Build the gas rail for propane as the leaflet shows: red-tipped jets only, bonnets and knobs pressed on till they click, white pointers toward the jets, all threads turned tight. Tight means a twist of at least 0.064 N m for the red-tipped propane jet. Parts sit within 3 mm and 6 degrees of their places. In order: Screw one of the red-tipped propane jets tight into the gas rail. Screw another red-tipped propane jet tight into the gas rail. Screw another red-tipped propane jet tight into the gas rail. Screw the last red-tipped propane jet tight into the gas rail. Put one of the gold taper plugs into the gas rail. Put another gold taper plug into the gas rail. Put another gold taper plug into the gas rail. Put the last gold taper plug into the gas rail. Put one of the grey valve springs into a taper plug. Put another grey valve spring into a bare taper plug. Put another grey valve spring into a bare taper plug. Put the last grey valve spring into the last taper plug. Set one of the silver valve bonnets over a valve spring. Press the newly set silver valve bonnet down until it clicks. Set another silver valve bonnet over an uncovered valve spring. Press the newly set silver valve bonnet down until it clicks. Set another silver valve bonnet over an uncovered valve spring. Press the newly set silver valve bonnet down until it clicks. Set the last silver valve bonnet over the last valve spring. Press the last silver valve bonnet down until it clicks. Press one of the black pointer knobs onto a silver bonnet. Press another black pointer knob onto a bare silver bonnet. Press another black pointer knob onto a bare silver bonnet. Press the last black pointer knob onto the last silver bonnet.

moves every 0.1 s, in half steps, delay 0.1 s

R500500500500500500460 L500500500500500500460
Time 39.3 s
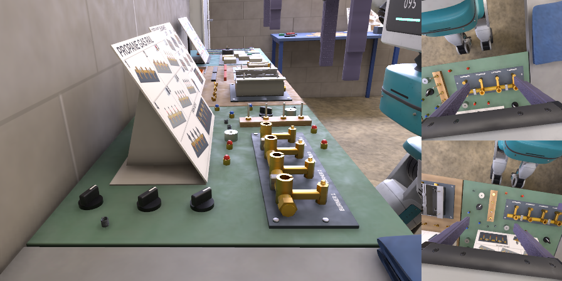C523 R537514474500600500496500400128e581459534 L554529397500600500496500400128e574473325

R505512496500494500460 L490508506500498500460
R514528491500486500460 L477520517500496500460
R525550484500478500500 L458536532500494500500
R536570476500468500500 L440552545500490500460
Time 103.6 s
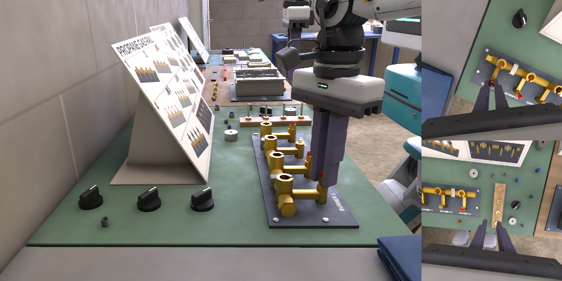C523 R551546467500600500508500600027e583455531 L543568369499600500459500591013e586492308

L501502498500610500500
L501500498500610500500
L501500498498602499510
L500500500498562499509
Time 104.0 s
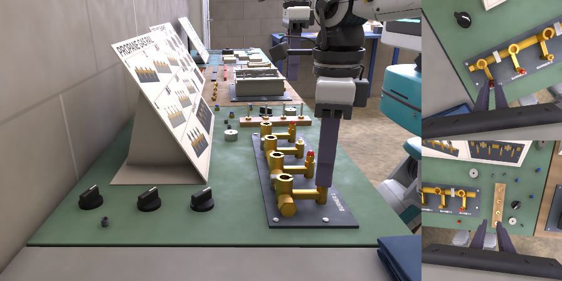C523 R551546467500600500508500600027e584455531 L543568369499600500550500587013e586493307

L500500500500520500500
hold
L500500500500500500500
hold
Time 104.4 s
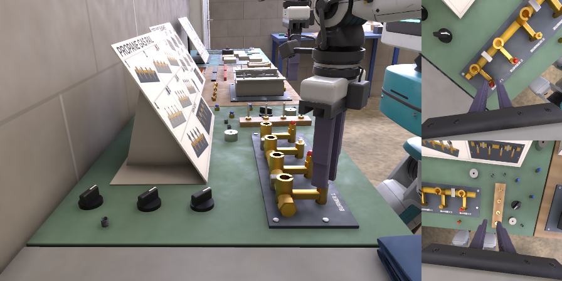C523 R551546467500600500508500600027e584455531 L543568369500600500565500576023e586493307

L498500499500492500500
L498500499500452500500e499492502
L500500500500408500500
L500500500500390500500
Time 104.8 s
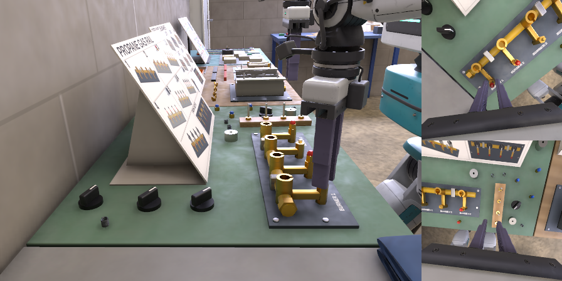C523 R551546467500600500508500600027e583455531 L543568369500600500543500590022e586492308

L500500500500386500500e499496502
L500500500500386500500
L500500500500386500500e503492499
L500500500500386500500
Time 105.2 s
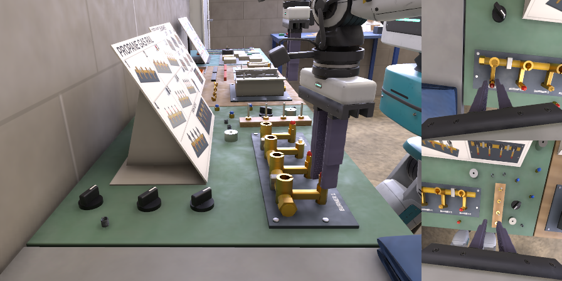C523 R551546467500600500508500600027e583455531 L543568369500600500469500595022e586492308

L500500500500388500500
L500500500500388500500e500496500
L500500500500386500500
L500500500500386500500
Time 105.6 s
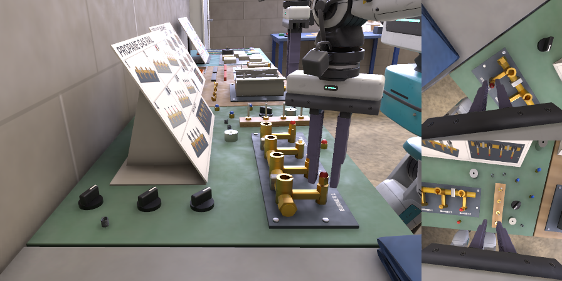C523 R551546467500600500508500600027e583455531 L543568369500600500407500538022e586491308

L500500500500386500500e498494504
L500500500500386500500
L500500500500388500500
L500500500500388500500e499494502
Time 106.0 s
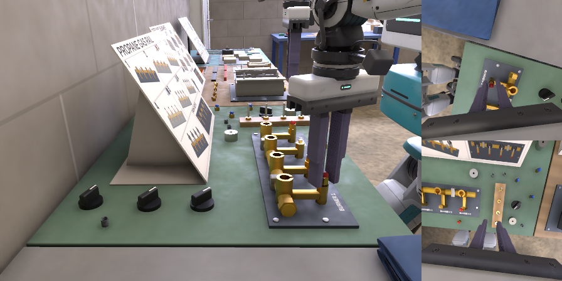C523 R551546467500600500508500600027e583455531 L543568369500600500417500444022e586490308

L500500500500386500500
L500500500502386501500
L500500500502386501500e501494503
L500500500500386500500
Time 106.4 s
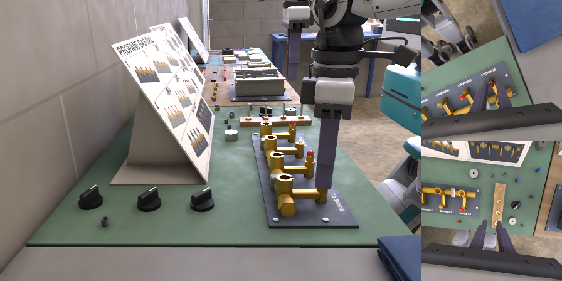C523 R551546467500600500508500600027e583455531 L543568369499600500479500402022e586490308

L500500500500386500500
L500500500500388500500e503492499
L500500500502388501500
L500500500502386501500
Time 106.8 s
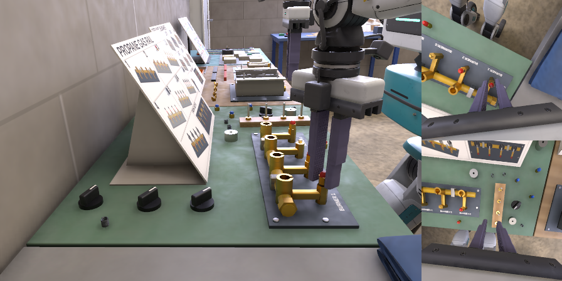C523 R551546467500600500508500600027e583455531 L543568369499600499569500428022e586488309

L500500500500394500500e499494502
L500500500500434500500
L499500502500478500478
L502500501
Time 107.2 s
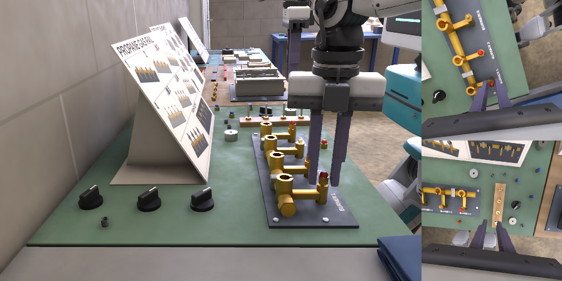C523 R551546467500600500508500600027e583455531 L543568369499600499598501481022e586487309

hold
hold
hold
hold
hold
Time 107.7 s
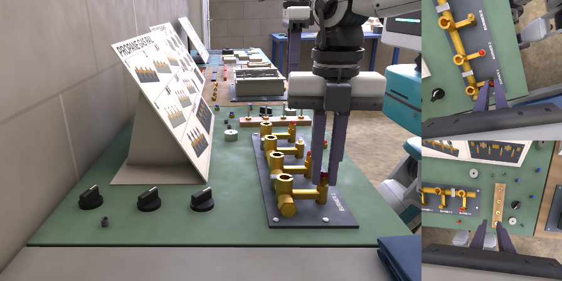C523 R551546467500600500508500600027e583455531 L543568369500600499598500482013e586487309

hold
L500500500500548500500
L500500500500596500500
L500500500500612500500e501502498
L500500500500614500500
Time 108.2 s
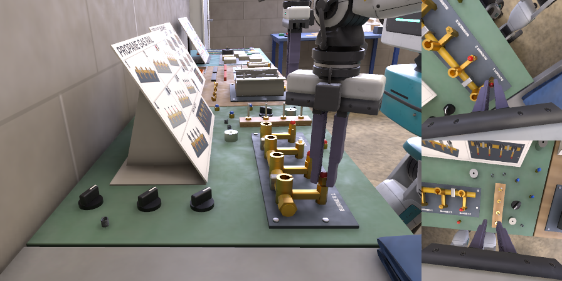C523 R551546467500600500508500600027e583455531 L543568369499600500579501439013e586488309

L500500500498614499500
L501500498498612499500e500502500
L501500498498614499500
L501500498498614499500
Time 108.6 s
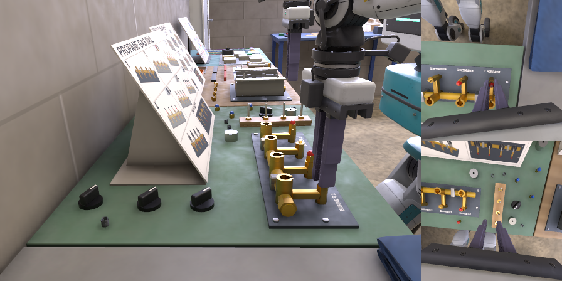C523 R551546467500600500508500600027e583455531 L543568369499600500505500400013e586489308

L501500498498614499500e497504501
L501500498498614499500
L501500498498614499500e501498498
L501500498498612499500
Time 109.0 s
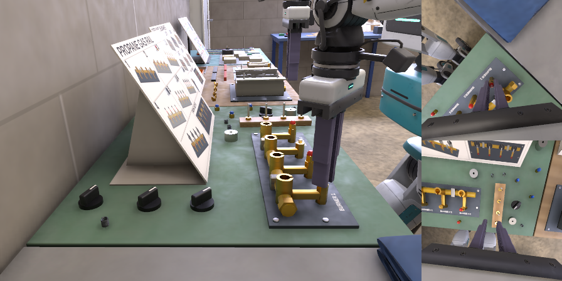C523 R551546467500600500508500600027e583455531 L543568369500600500426500433013e586490308

L501500498497612501500
L501500498497614501500e501500498
L499500497498614499500
L499500497498614499500
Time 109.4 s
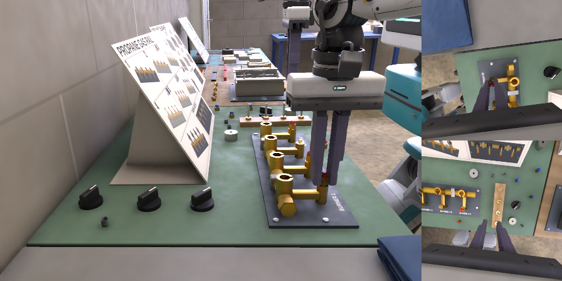C523 R551546467500600500508500600027e583455531 L543568369500600500401500513013e586490308

L499500497499614502500
L499500497499614502500e504500497
L499500497500614500500
L499500497498614499500
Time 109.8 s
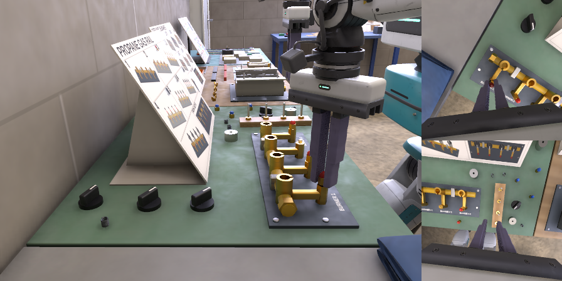C523 R551546467500600500508500600027e583455531 L543568369500600500446500584013e586491308

L499500497499612502500e499502502
L498500499499612502500
L498500499499614502500
L498500499500606500510e500500500
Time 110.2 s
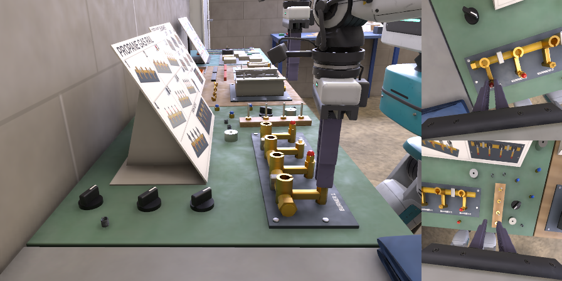C523 R551546467500600500508500600027e583455531 L543569369500600500530500595013e586492308

L498500499500566500509
hold
hold
L500500500500492500500
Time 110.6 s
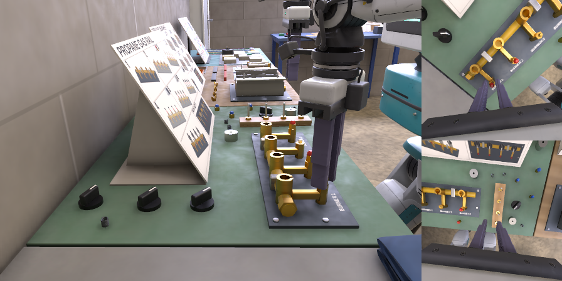C523 R551546467500600500508500600027e583455531 L543569369500600500565500576023e586492308

L500500500500452500500
L500500500500408500500
L500500500500390500500e498494504
L502500501500386500500
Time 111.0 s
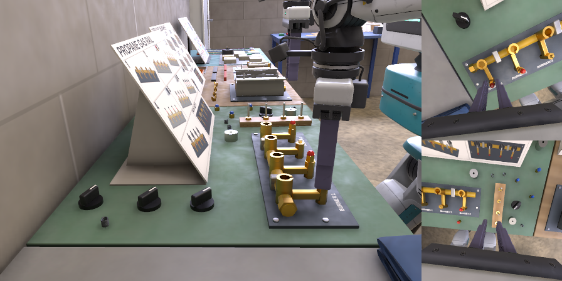C523 R551546467500600500508500600027e583455531 L543569369500600500523500597022e586493307

L500500500500386500500
L500502500500386500500e499494502
L500500500500386500500
L502498501500388500500
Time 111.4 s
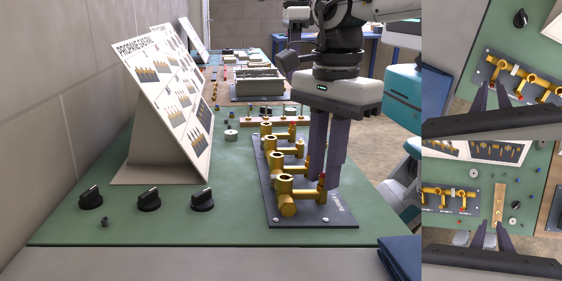C523 R551546467500600500508500600027e583455531 L543569369500600500432500573022e586491308

L500500500500386500500e499496502
L500500500500386500500
L500500500500386500500e499494502
L500500500500386500500
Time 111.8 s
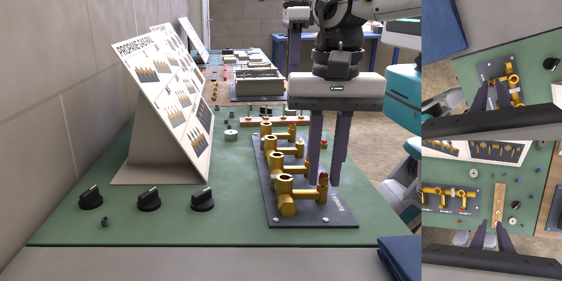C523 R551546467500600500508500600027e583455531 L543569369500600500400500506022e586491308

L500500500500388500500
L500500500500388500500e503492499
L500500500502386501500
L500500500502386501500
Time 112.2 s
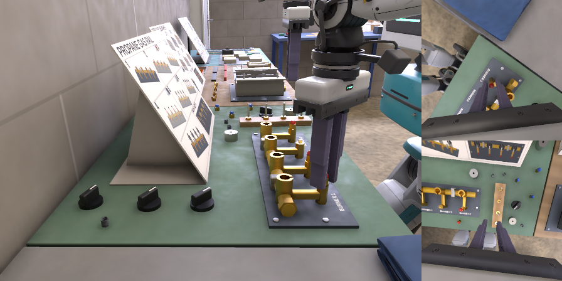C523 R551546467500600500508500600027e583455531 L543569369499600500431499427022e586490308

L500500500500386500500e500494500
L500500500500386500500
L500500500500388500500
L500500500501388498500e500496500
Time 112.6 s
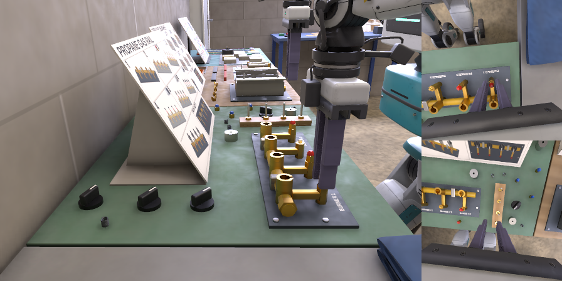C523 R551546467500600500508500600027e583455531 L543569369499600499512500401022e586489308

L500500500502386501500
L500500500502386501500e501494503
L500500500500386500500
L500500500500394500500
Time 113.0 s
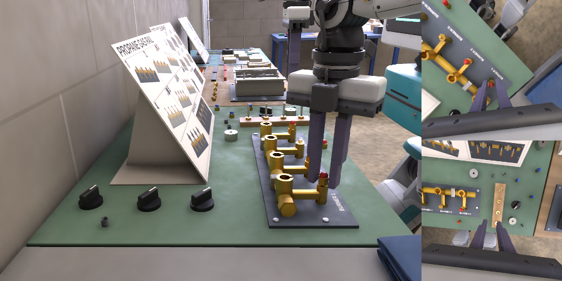C523 R551546467500600500508500600027e583455531 L543569369500600500584500445022e586488308

L500500500502436501500
L500500500502478501478
hold
hold
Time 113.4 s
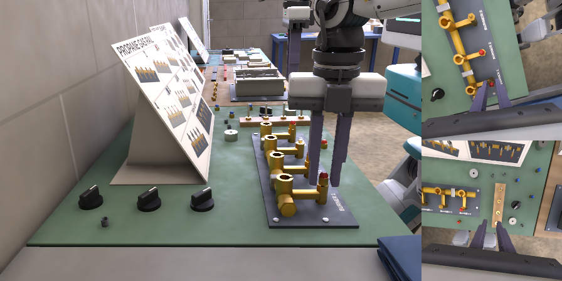C523 R551546467500600500508500600027e583455531 L543569369499600500598501482022e586488308

hold
hold
hold
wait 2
L500500500500548500500e498496504
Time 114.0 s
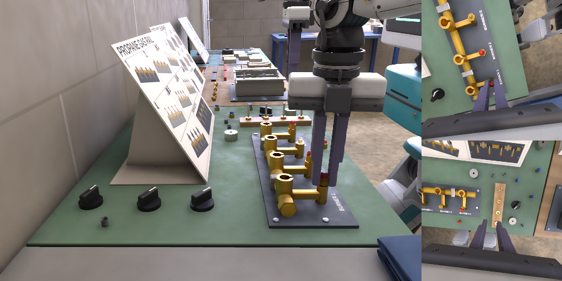C523 R551546467500600500508500600027e583455531 L543569369499600500598501482013e586488308

L500500500498598499500
L500500500498612499500
L500500500500612500500e500502500
L500500500500614500500
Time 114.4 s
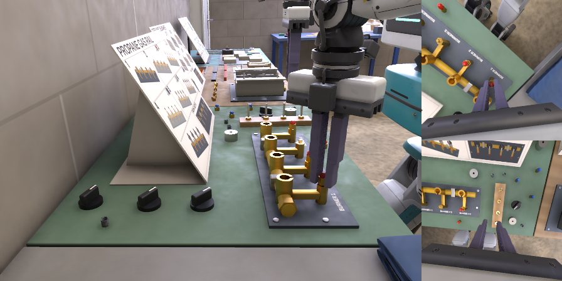C523 R551546467500600500508500600027e583455531 L543569369499600500565500424013e586489308

L501500498498614499500
L501500498498614499500e501500498
L501500498498614499500
L501500498498614499500
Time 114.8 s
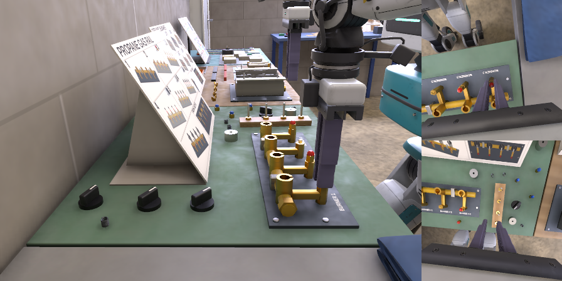C523 R551546467500600500508500600027e583455531 L543569369500600500482500402013e586489308

L501500498500612500500e500502500
L501500498499612502500
L501500498497614501500
L501500498497614501500e497504501
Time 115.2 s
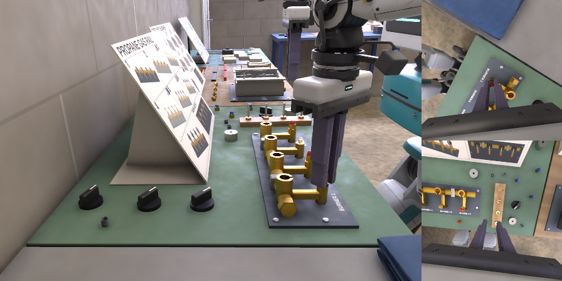C523 R551546467500600500508500600027e583455531 L543569369500600500414500450013e586490308

L501500498498614499500
L499500497498614499500e501498498
L499500497499614502500
L499500497499614502500
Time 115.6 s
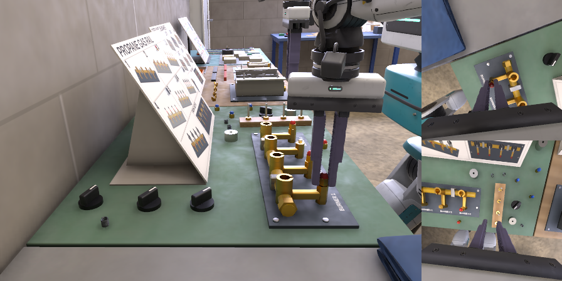C523 R551546467500600500508500600027e583455531 L543569369500600500406500534013e586491308

L499500497500612500500e500502500
L499500497500612500500
L499500497499614502500
L499500497499614502500e499502502
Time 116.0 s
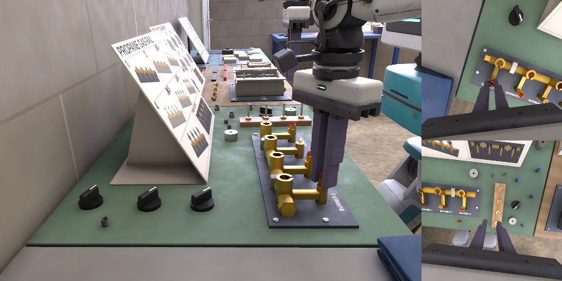C523 R551546467500600500508500600027e583455531 L543569369500600500466500594013e586492308

L498500499499614502500
L498502499499614502500
L498502499500606500510e500498500
L498500499500564500509
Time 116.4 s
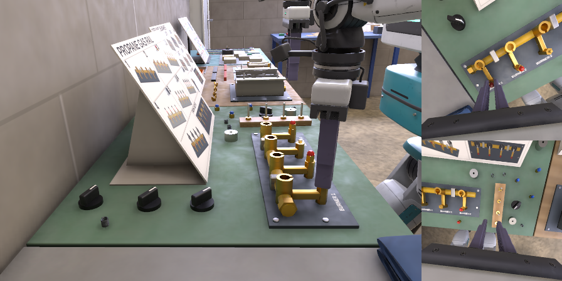C523 R551546467500600500508500600027e583455531 L543569369500600500549500587013e586493307

L498500499499522502500
hold
hold
hold
